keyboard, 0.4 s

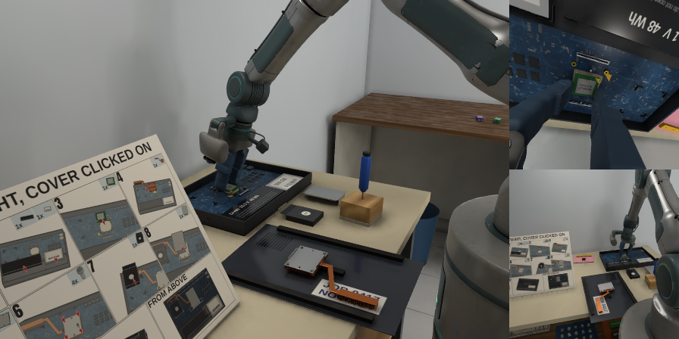R -86 440 1066, -28 96 4, -51 -12 -86, 36. Base. Camera 471, 0 35 94, 100 1 0

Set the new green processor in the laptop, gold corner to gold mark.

> d2 s2 x1
